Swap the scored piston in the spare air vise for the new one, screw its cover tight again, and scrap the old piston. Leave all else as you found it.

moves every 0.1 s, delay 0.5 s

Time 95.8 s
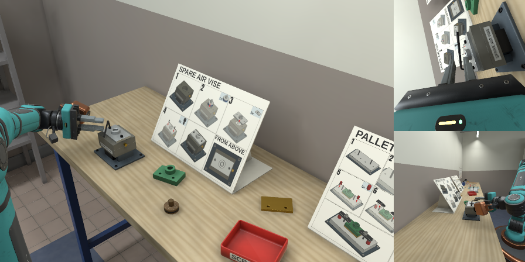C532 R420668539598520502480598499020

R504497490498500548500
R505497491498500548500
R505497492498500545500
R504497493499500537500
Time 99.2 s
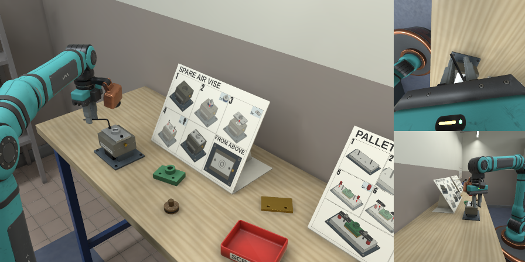C532 R407673555500600498544502590022

R536500507501531498500
R530500504502522497500
R527500502502516497500
R522500501502510497500
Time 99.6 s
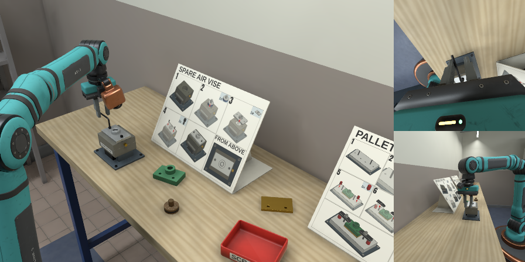C532 R416673565499600498588501548023

hold
hold
hold
hold
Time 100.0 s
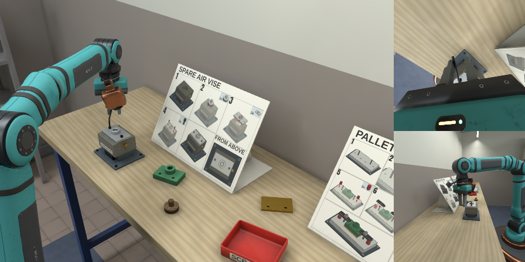C532 R425673567498600498599502510025

R506500498
R500500496
R492501494500499497500
R487501490499500498500
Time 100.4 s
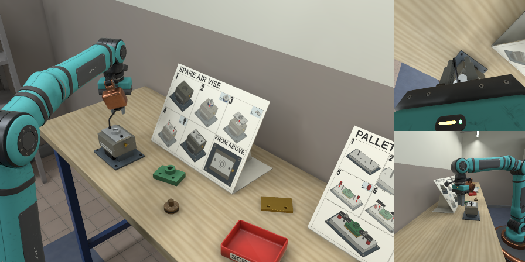C532 R428673568498600499600502500025

R486499480497500499500
R488496470496500500500
R493495462494500500500
R498496460493500499500
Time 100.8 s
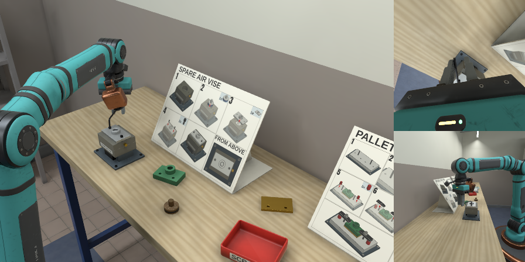C532 R428673568498600500600502500023

R500496465494500499500
R501497473495500500500
R501497483
R501498491498500500500
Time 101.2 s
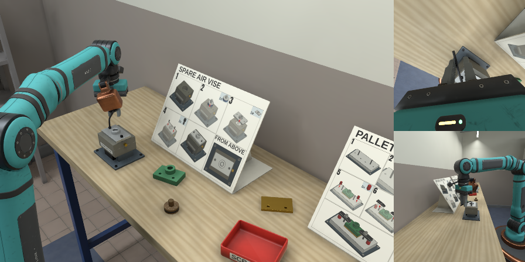C532 R424673563500600497600500499020

hold
hold
hold
R500499499500500500480
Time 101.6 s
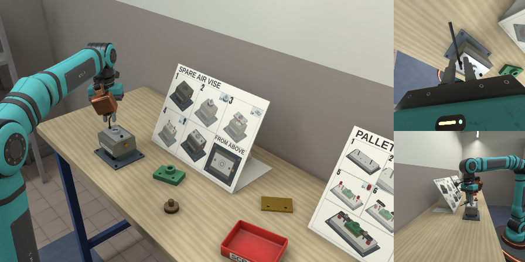C532 R423673552501600491600499499020

hold
hold
hold
R500498499
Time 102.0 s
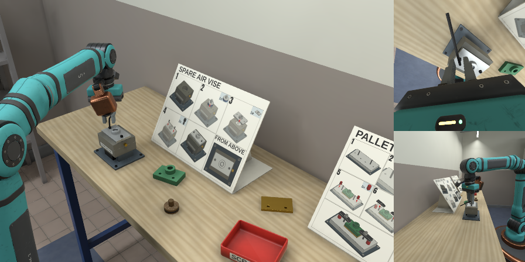C532 R423672550501599489600499499020

R500492499
R500485499500497501500
R501483497501481501500
R503485494501463501500
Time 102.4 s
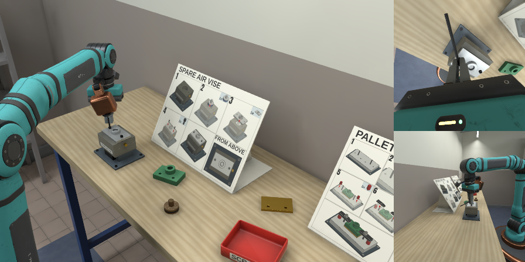C532 R423672550500599489600499499004

R505490491502447501500
R505493489502440501500
R506495488502436501500
R506495487502435501500
R507496487502434501500
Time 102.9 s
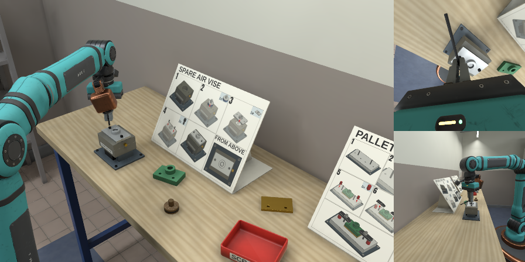C532 R423669550500599489600500504004

R508497487502434501500
R508496488502434502500
R508497487501434502500
R508498488500434502500
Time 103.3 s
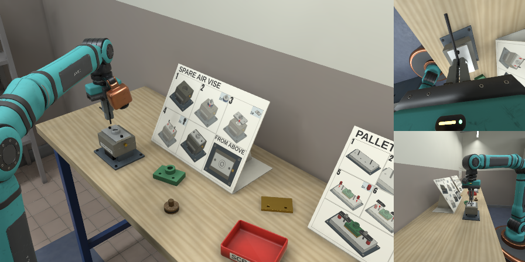C532 R424667547505600492578501563004

R509498487500434501500
R510499488500434501500
R510499488499434501500
R510500489499435501500
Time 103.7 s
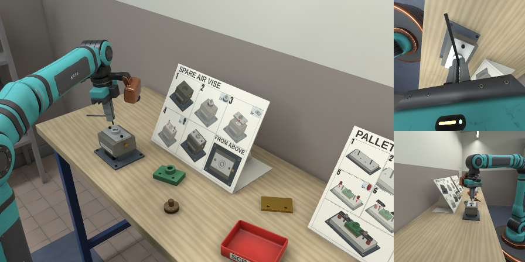C532 R427666543506600499515500599004

R510500489499435501500
R510500490499434501500
R510501490498434501500
R510501490498436500500
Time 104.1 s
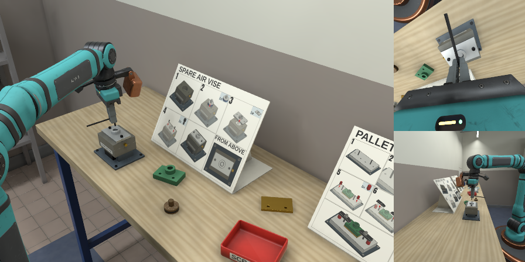C532 R429666540504600502443500582004

R509502491498439500500
R507505493499452499500
R505507495499466500500
R502507497499482500500
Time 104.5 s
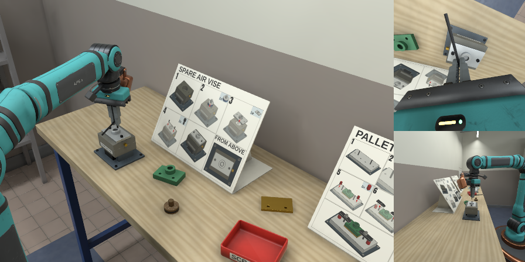C532 R432667536501600503403500522004

hold
R500500498500497500500
hold
hold
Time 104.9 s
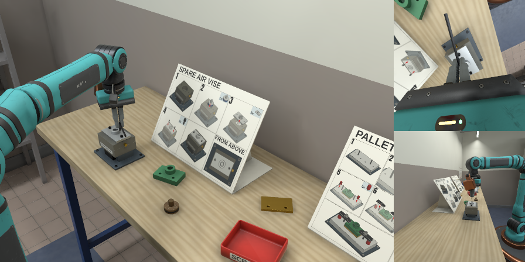C532 R435667534499600501411500455004

R500499499
hold
hold
hold
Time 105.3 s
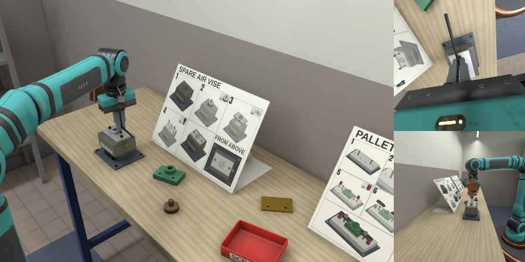C532 R436670533499600500419499442004

R500502499500500499500
R500504499
R499506499
R499505499
R500504499
R500503499
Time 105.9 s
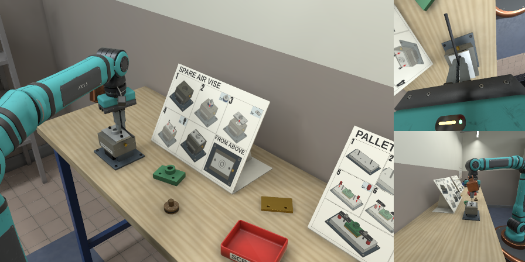C532 R436670533499600500419499441004

hold
hold
hold
hold
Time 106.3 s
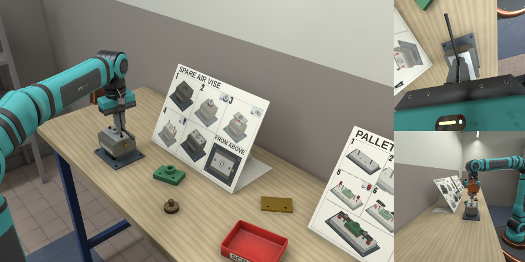C532 R436672533500600500419500441004

hold
R499501500501495500500
R499501500501491500500
R500501500501487500500
R500501499500488500500
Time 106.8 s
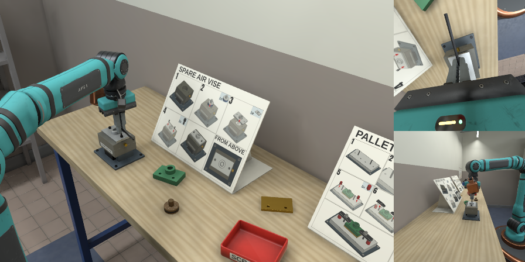C532 R436672533500600499419500441004

R500501499500499500500
R499501499500512500500
R499501499500522500500
R499500499500524500500
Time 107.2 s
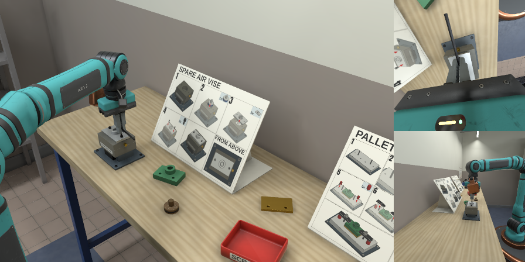C532 R436672533501600500423500437004

R499500499501514500500
R499500500501502500500
R500500500501492500500
R500500500500488500500
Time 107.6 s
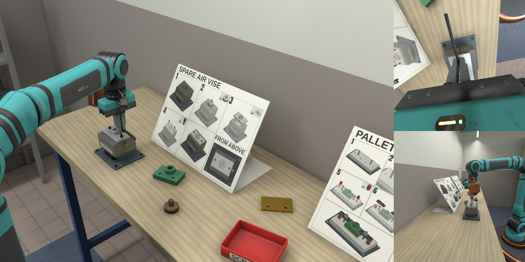C532 R436672533501600500422500437004

hold
hold
hold
hold
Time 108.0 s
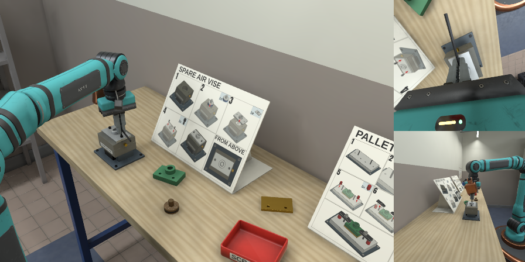C532 R436672533501600500414501449004

hold
hold
hold
R500499499500500500500
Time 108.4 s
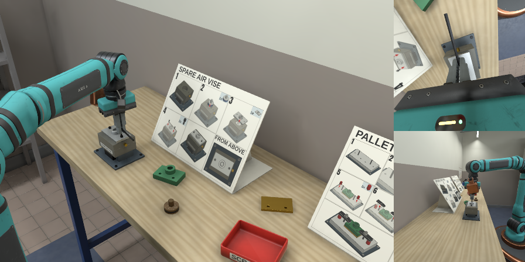C532 R436672533501600500419500441004

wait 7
R500499499500500500516
hold
hold
hold
R500499497
R504499494501499500500
R508500488
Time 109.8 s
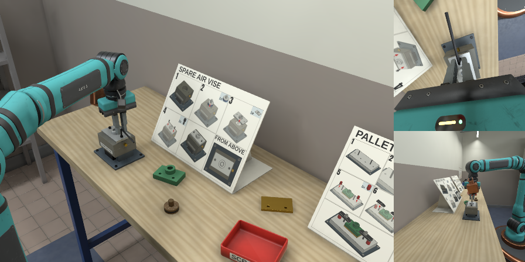C532 R436672533500600499419500441020

R516500479
R521501471501501501500
R521501466501506501500
R515501465500514500500
R499500471500530500500
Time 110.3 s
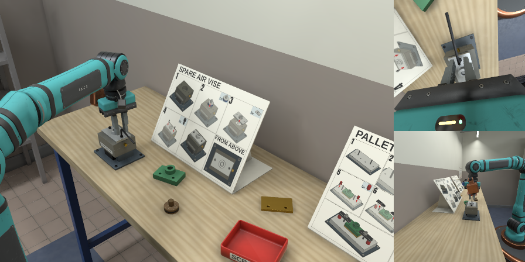C532 R436673533500600499419500441020

R484499479500544500500
R471499487500554500500
R466499493500557500500
R464499498499558500500
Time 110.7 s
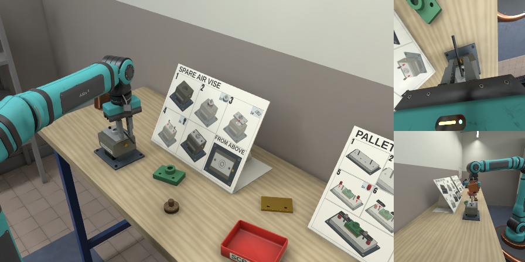C532 R442673525500600501418500442020

R465499504500558501500
R465499510500559501500
R467499516500559501500
R470499521500559501500
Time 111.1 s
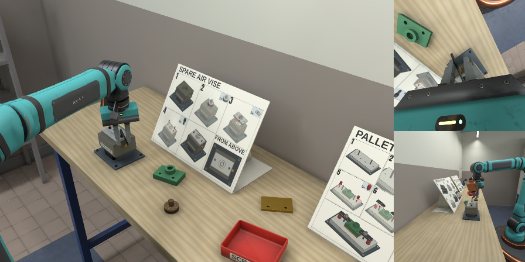C532 R439673517500600501402500480021

R473499526500559501500
R478500531501559501500
R483500534501559501500
R489500537501559501500
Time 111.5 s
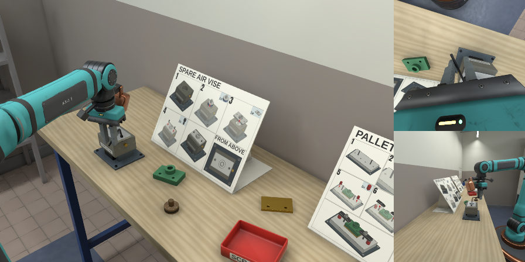C532 R429673518500600500410500544021

R494500538501559501500
R501500539501559500500
R507500539501559500500
R513501537501559500500
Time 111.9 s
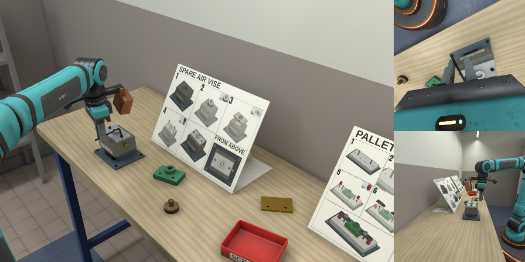C532 R421673525500600500457500590022

R518501534501558500500
R522501530501555500500
R524501525501551499507
R524501520502543499500
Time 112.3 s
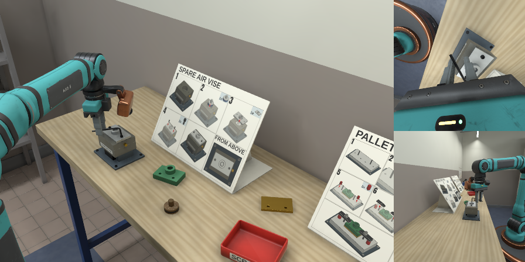C532 R419673536500600499521501598023

R522501515502535499500
R519501511502527498500
R517501509501521498500
R513501507501514498500
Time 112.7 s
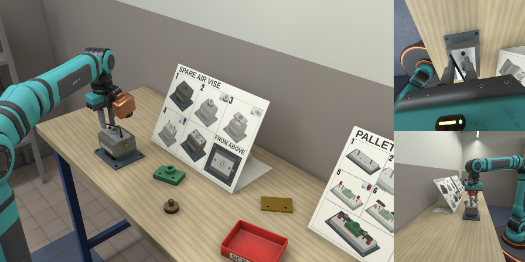C532 R423673545499600499576502565023

hold
R508501504
hold
hold
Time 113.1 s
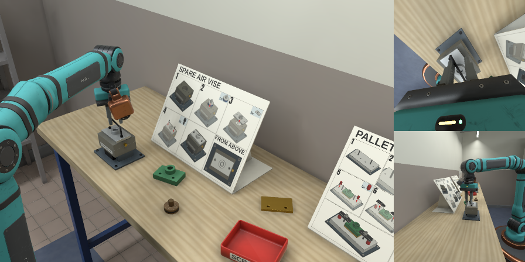C532 R429673549498600499596502528024

R504501502501495498500
R500501500502487498500
R493501496502476498500
R489500491503469499500
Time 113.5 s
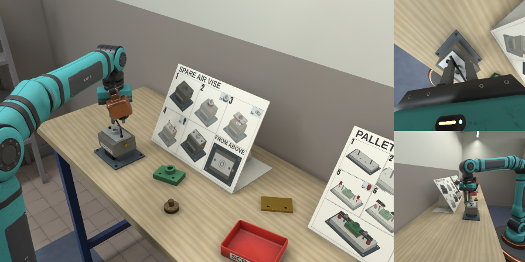C532 R430673550498600499598502517024

R493498483508472502500
R500494477513481506500
R508494476515491508500
R510494480512497507500
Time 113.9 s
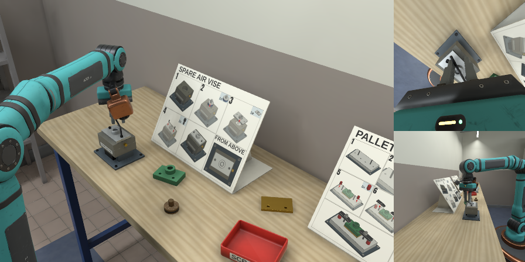C532 R430673550498600500598502522022

R507496488508499505500
hold
hold
hold
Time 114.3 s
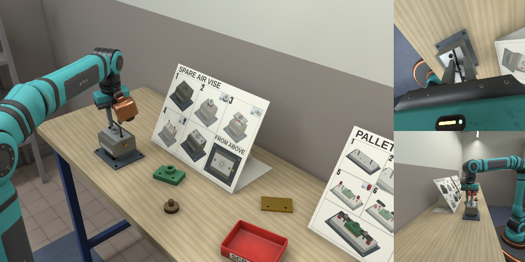C532 R428673547496600506587500550020

hold
R500499499500500500480
hold
hold
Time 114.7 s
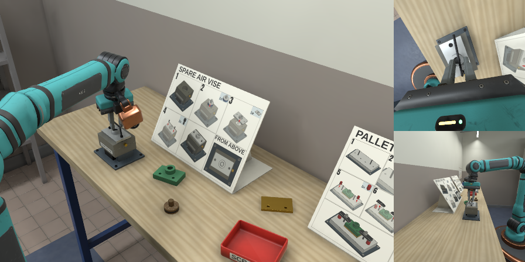C532 R431672542490598517585500552020

hold
hold
hold
R500495499
R499488499
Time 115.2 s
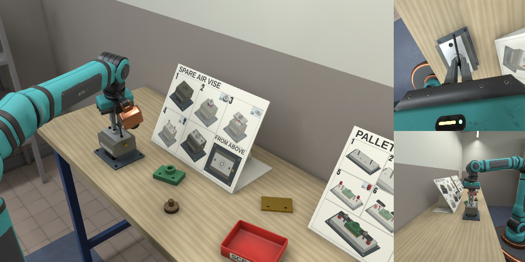C532 R431672542489598517585500552004

R500474501500497500500
R501457504500491499500
R503442511499478499500
R506431518499462499500
R509428525498448498500
R512430529498440498500
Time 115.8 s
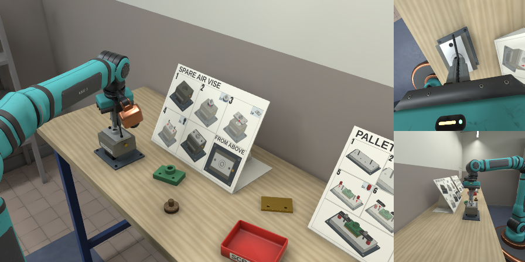C532 R431670542489598517585500552004

R514440531499436498500
R514454532499434498500
R515470532500433498500
R515485533500432497500
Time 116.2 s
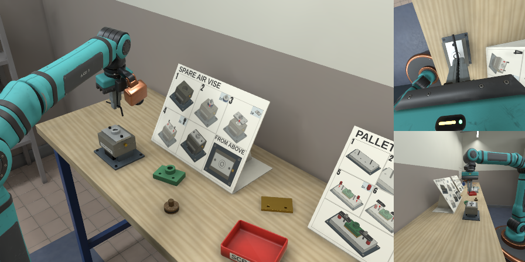C532 R432652546487598513568500573004

R516496533501432497500
R516504533501432498500
R517507534502432498500
R517509534502432499500
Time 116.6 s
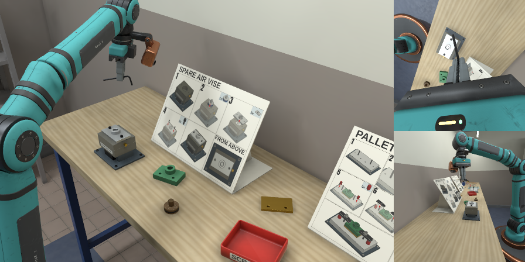C532 R437633556485599500503500600004

R517509535503432499500
R516509535503432499500
R516509536503433500500
R516509536503433500500
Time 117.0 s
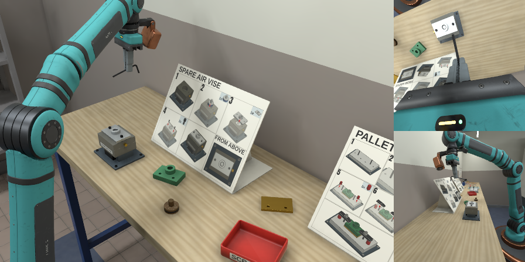C532 R442632567491599491433501574004

R516512536503433501500
R516516536503432502500
R515525535502432502500
R515536535502433503500
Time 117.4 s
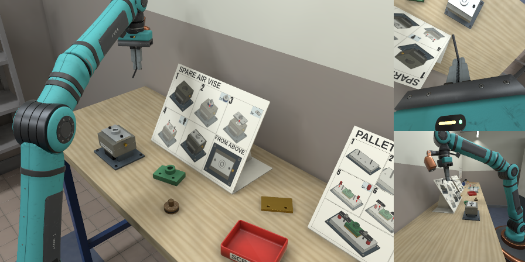C532 R448635579500600490400500506004

R514550534501435503500
R513563532501440503500
R512572530501444502500
R511576527501448502500
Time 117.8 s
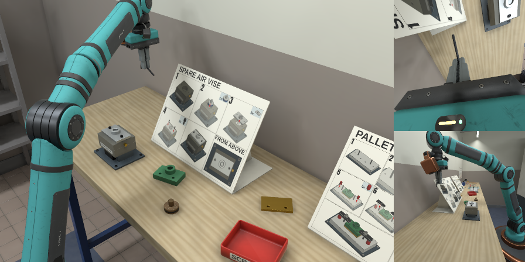C532 R454640591504600495424500436004

R509575523500454502500
R508571518500463502500
R505565511500475501500
R503555505
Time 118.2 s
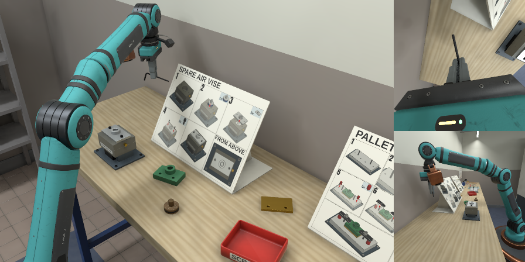C532 R459657602503600499485499401004

R501541500
R500527499
R500515499
R500506499
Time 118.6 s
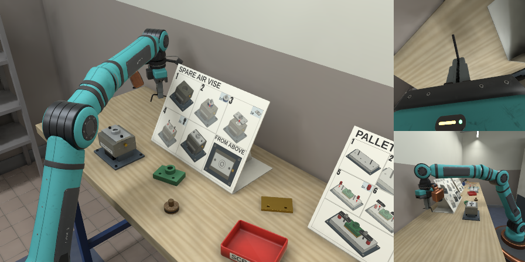C532 R462682610500600500535499406004

hold
hold
hold
R500499499500500500510
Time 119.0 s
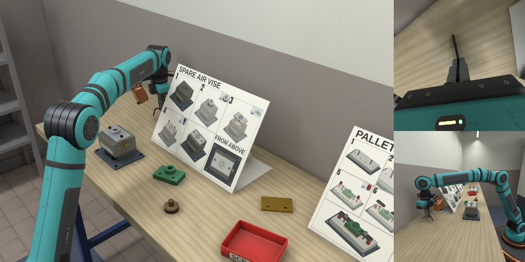C532 R463696611500600500542500409004

hold
hold
R500498498
R500498499
R498498501500505500500
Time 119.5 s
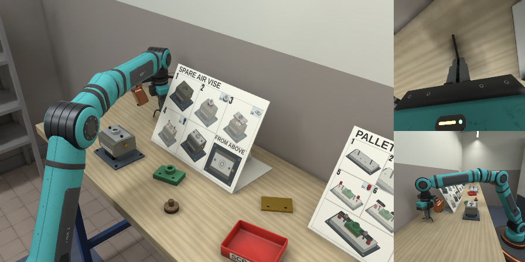C532 R463697611500600500542500409004

R497498504500511501500
R495500507500516501500
R495502508500518501500
R495504507500518500500
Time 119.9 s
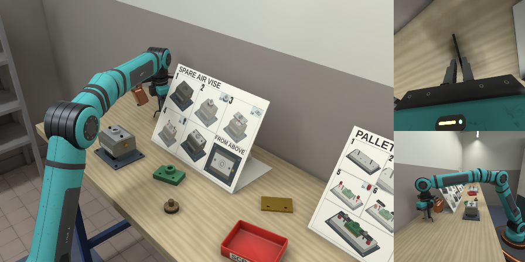C532 R462697611500600500542500409014

R496505506500516500500
R497501505500513500500
R498495504500510500500
R498480502
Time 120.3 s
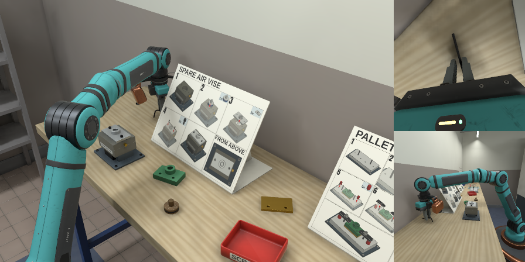C532 R462697612500600500533500406014

R499464500
R500448499
R500441498
R500448498
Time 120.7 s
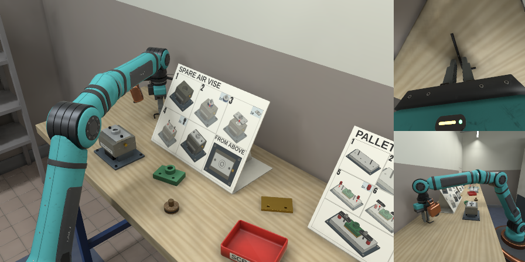C532 R460699615500600499515500401014

R500460499
R500477499
hold
hold
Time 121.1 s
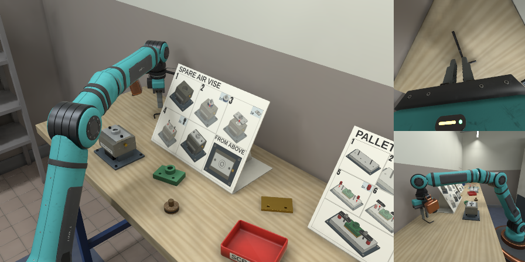C532 R460690616500600500510500400014

hold
hold
R501492495500500500518
R502485490
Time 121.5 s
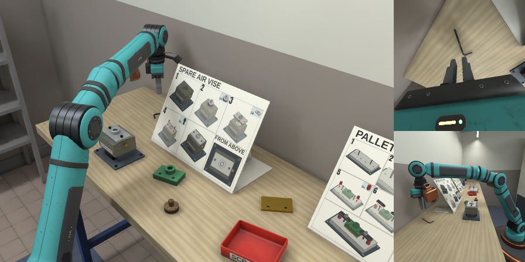C532 R460676616500600500510500400014

R504472477
R505462465
R507453453
R508447446
R510445442
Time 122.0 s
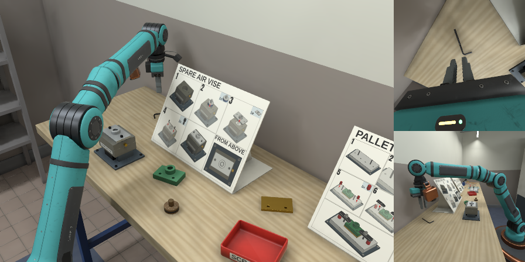C532 R460675616500600499510499400014

R510445440
R510452436
R511462430
R512479425
